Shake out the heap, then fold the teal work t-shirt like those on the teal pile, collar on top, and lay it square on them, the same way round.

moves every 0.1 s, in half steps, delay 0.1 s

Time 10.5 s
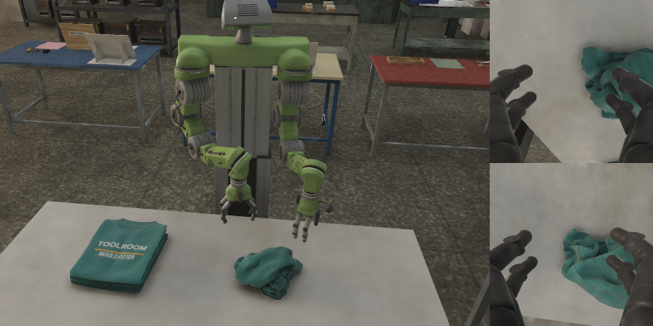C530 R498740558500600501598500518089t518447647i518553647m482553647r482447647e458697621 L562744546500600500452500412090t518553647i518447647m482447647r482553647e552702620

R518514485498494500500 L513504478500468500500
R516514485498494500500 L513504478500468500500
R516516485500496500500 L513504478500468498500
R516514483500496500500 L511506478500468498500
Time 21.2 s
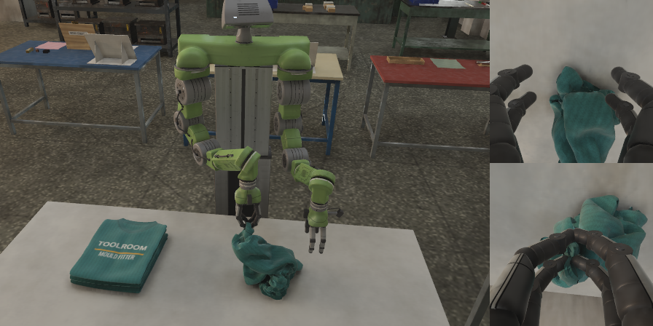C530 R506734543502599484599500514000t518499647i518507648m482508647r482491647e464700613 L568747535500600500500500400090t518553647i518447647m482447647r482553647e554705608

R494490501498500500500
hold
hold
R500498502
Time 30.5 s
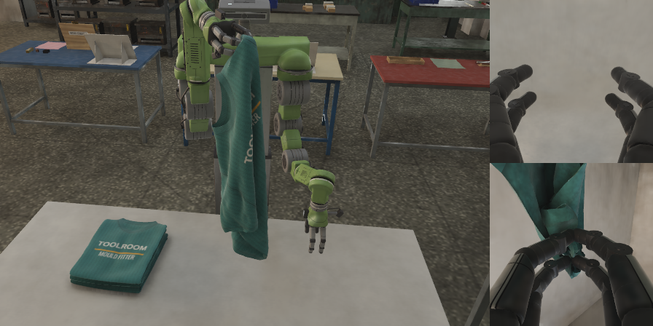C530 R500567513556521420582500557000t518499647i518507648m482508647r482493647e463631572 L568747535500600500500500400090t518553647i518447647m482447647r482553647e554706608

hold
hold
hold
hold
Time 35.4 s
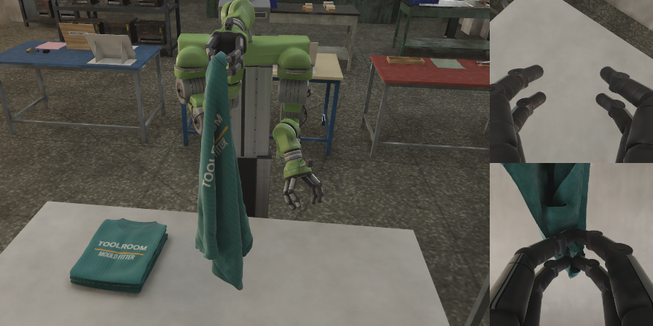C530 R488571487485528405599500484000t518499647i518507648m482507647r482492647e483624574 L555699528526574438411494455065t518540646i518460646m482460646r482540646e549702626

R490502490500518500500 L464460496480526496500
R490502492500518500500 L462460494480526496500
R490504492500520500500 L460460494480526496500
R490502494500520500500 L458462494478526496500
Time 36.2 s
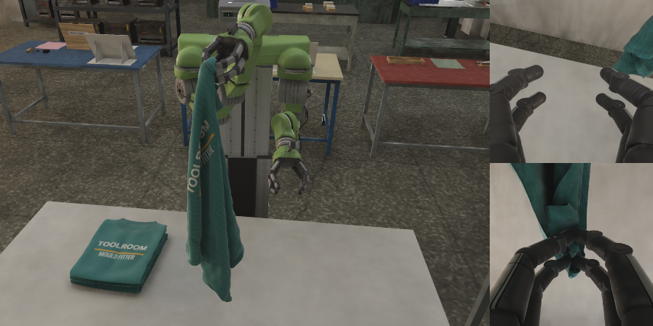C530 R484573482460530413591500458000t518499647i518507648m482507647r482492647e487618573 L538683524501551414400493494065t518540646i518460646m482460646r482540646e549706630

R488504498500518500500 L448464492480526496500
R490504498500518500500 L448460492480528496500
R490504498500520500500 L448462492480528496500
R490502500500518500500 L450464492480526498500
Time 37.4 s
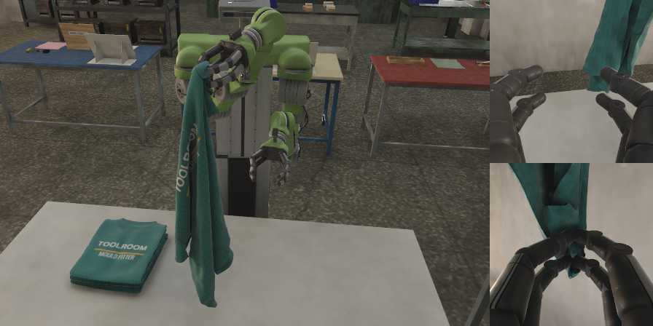C530 R480575481441530425579500438000t518499647i518507648m482507647r482492647e490613572 L520669521475531408403500526065t518540646i518460646m482460646r482540646e548708627

hold
hold
hold
hold
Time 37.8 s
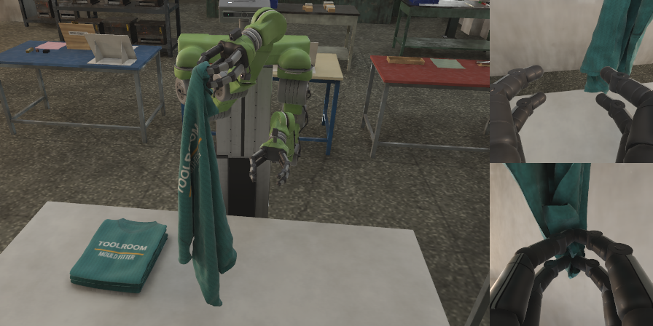C530 R480575481441531425579500438000t518499647i518507648m482507647r482492647e490613572 L521669520475531408403500526065t518540646i518460646m482460646r482540646e548708627

R498498504
hold
hold
hold
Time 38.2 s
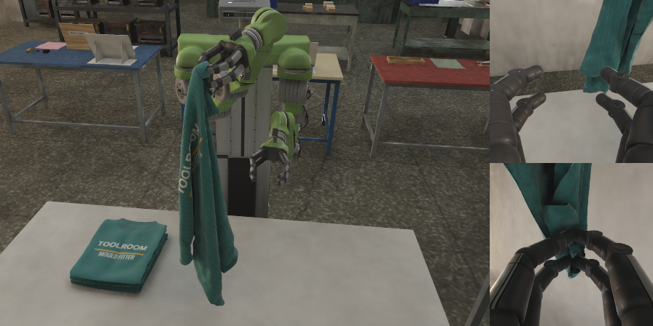C530 R480575481441531425579500438000t518499647i518507648m482507647r482492647e490613572 L521669520475531408403500526065t518540646i518460646m482460646r482540646e548708627

hold
hold
hold
hold
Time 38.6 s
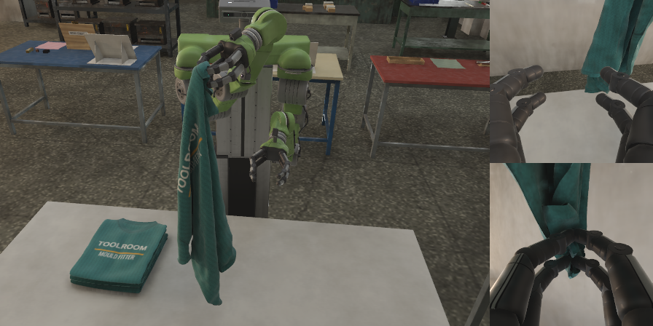C530 R480575481441531425579500438000t518499647i518507648m482507647r482492647e490613572 L521669520475531408403500526065t518540646i518460646m482460646r482540646e548708627

hold
hold
hold
hold
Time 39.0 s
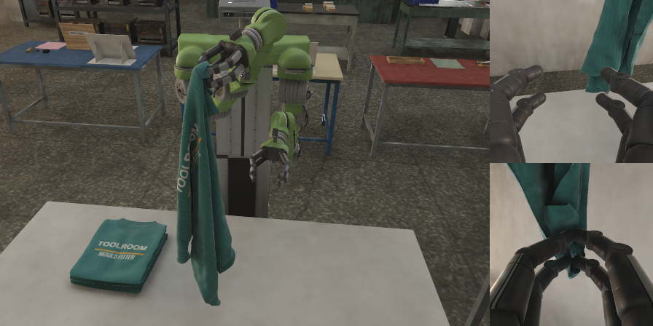C530 R480575481441531425579500438000t518499647i518507648m482507647r482492647e490613572 L521669520475531408403500526065t518540646i518460646m482460646r482540646e548708627

hold
hold
hold
hold
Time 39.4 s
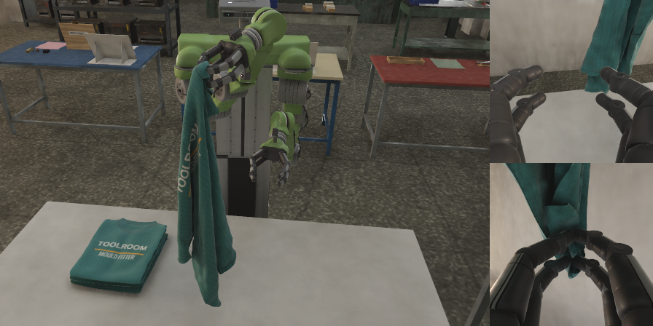C530 R480575481441531425579500438000t518499647i518507648m482507647r482492647e490613572 L521669520475531408403500526065t518540646i518460646m482460646r482540646e548708627

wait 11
L494498502t500499500i500501500m500501500r500499500
L474496500496500502500t500495500i500505500m500505500r500495500
L452492496492500502500
L442490492488500502500t500495500i500505500m500505500r500495500
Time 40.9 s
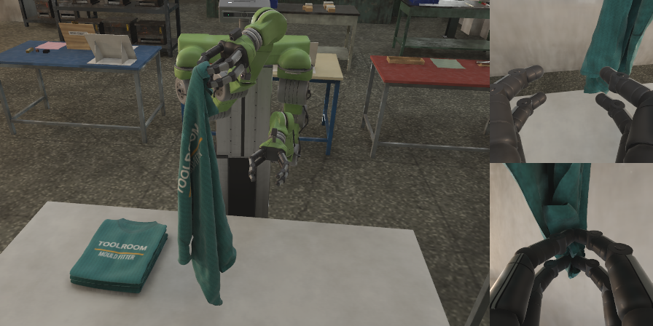C530 R481575481441530425579500438000t518499647i518507648m482507647r482492647e490613572 L519669520475530408403500526062t518539646i518461646m482461646r482539646e548708627

L440488490488500504500t500497500i500505500m500505500r500495500
L440490490488502504500t500488498i500517497m500517497r500483497
L442492490488502502500t500497500i500504500m500504500r500496500
L444492490488500502500t500502501i500497501m500497501r500503501
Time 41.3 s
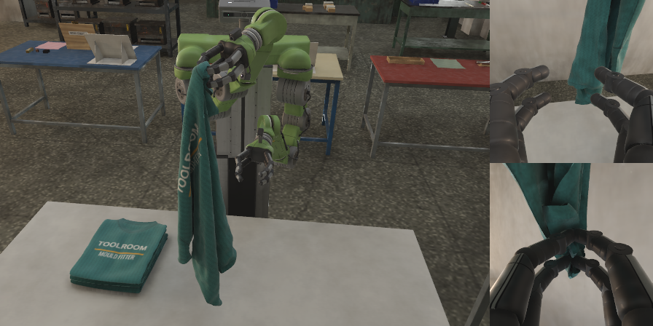C530 R480575481441531425579500438000t518499647i518507648m482507647r482492647e490613572 L506667517475522406403500526046t518531646i518470646m482470646r482530646e546709624

L442494490488500504500t500505501
L442494488490500504500
L444494486490498502500
L444496484490498502500
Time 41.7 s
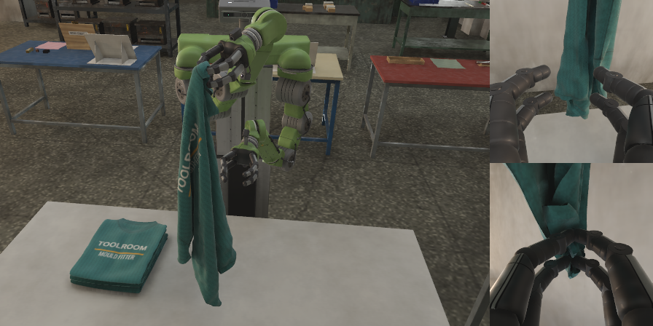C530 R480575481441531425579500438000t518499647i518507648m482507647r482492647e490613572 L495666514475514404403500525049t518533647i518468647m482468647r482532647e542710621

L442496484490498502500
L442496484490498502500
L448494484490498502500
L468496490492498502500
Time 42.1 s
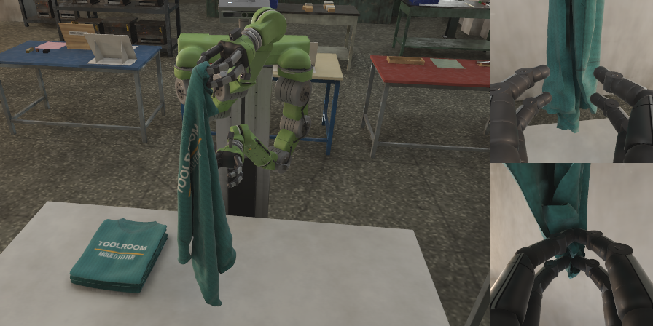C530 R480575481441531425579500438000t518499647i518507648m482507647r482492647e490613572 L483665510477507403403500523050t518533647i518467647m482467647r482533647e536710616

hold
hold
hold
hold
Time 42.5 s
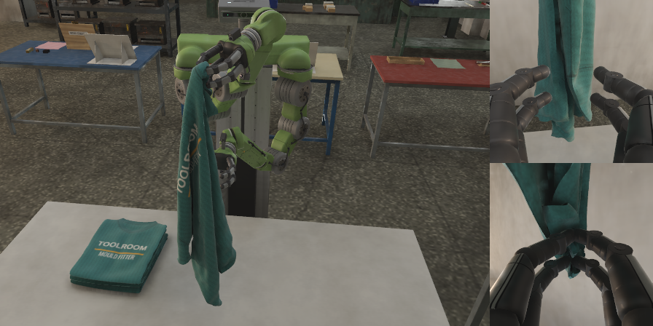C530 R480575481441531425579500438000t518499647i518507648m482507647r482492647e490613572 L479664508478503403403500522050t518533647i518467647m482467647r482533647e533710615

hold
L498500502
hold
hold
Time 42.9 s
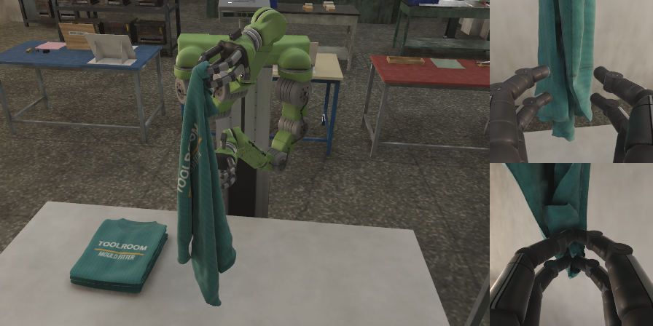C530 R480575481441531425579500438000t518499647i518507648m482507647r482492647e490613572 L479664508478503403403500522050t518533647i518467647m482467647r482533647e533710615

hold
hold
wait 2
L490500486500504500500
L482500470500506500500
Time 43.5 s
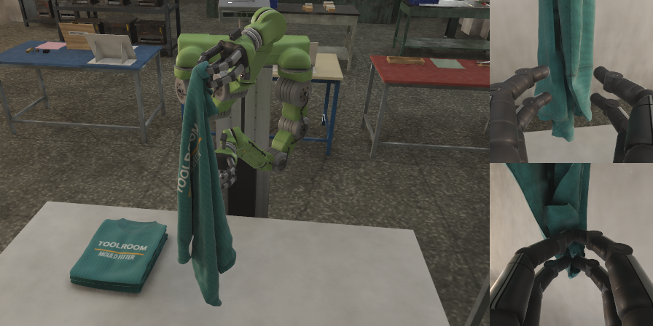C530 R480575481441531425579500438000t518499647i518507648m482507647r482492647e490613572 L479664508477503403403500523050t518533647i518467647m482467647r482533647e533710615

L478500462500506500500
L478502464500506500500
L480502464500508500500
L484502464
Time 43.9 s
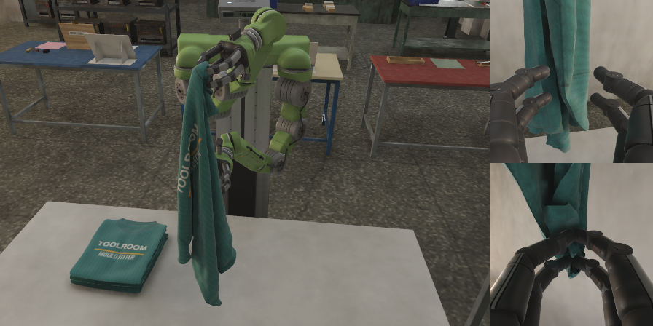C530 R480575480441531425579500438000t518499647i518507648m482507647r482492647e490613572 L474665500473503404404500527050t518533647i518467647m482467647r482533647e531708610

L486500464500504500500
L486500462500504500500
L486500462
L488500464500502500500
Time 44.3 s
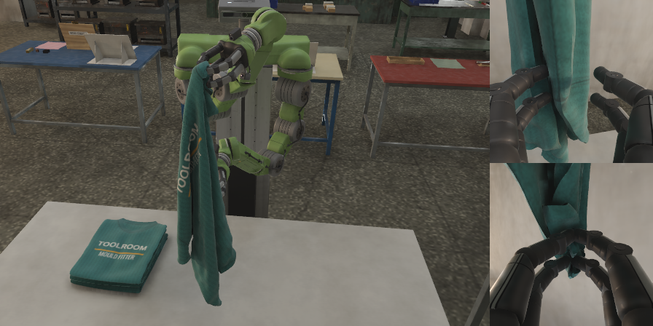C530 R480575481441530425579500438000t518499647i518507648m482507647r482492647e490613572 L471666491470504405405500530050t518533647i518467647m482467647r482533647e528706604

L492498478
hold
hold
hold
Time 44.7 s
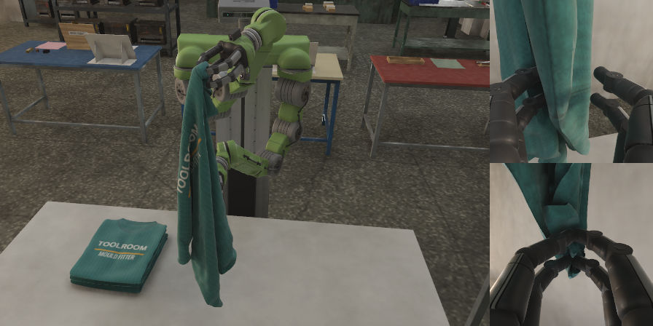C530 R480575480441531425579500438000t518499647i518507648m482507647r482492647e490613572 L469666487469504405405500531050t518533647i518467647m482467647r482533647e526704600

L500498504
hold
hold
hold
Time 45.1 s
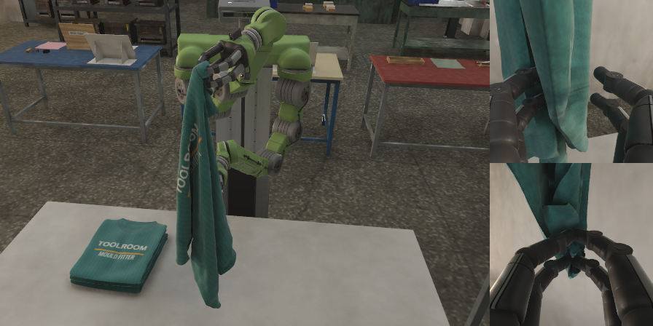C530 R480575481441531425579500438000t518499647i518507648m482507647r482492647e490613572 L470666487469504405405500531050t518533647i518467647m482467647r482533647e526704600

hold
hold
hold
hold
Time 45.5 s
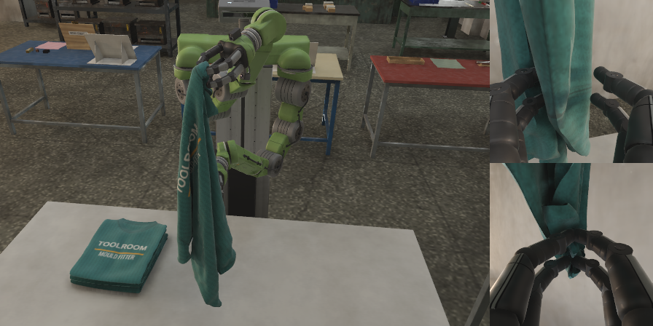C530 R480575481441531425579500438000t518499647i518507648m482507647r482492647e490613572 L469666487469504405405500531050t518533647i518467647m482467647r482533647e526704600

hold
hold
hold
hold
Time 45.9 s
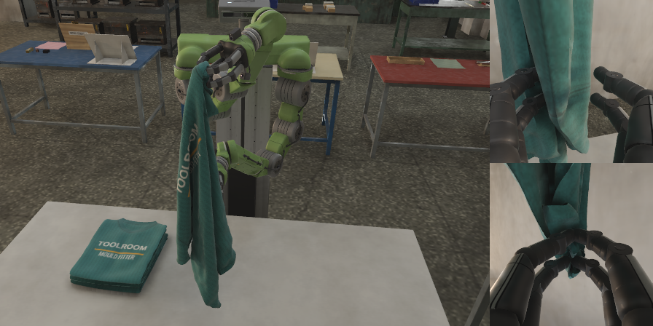C530 R480575481441531425579500438000t518499647i518507648m482507647r482492647e490613572 L470666487469504405405500531050t518533647i518467647m482467647r482533647e526704600

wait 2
Lt500497500i500504500m500504500r500496500
Lt500495500i500505500m500505500r500495500
Lt500495500i500505500m500505500r500495500
Lt500495500i500505500m500505500r500495500
Lt500495500i500505500m500505500r500495500
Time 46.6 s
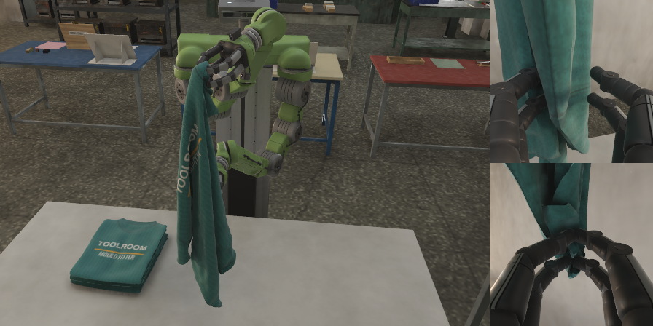C530 R480575481441531425579500438000t518499647i518507648m482507647r482492647e490613572 L470666487469504405405500531040t518528647i518472647m482472647r482528647e526704600

Lt500495500i500505500m500505500r500495500
Lt500495500i500505500m500505500r500495500
Lt500495500i500506500m500505500r500495500
Lt500495500i500505500m500505500r500495500
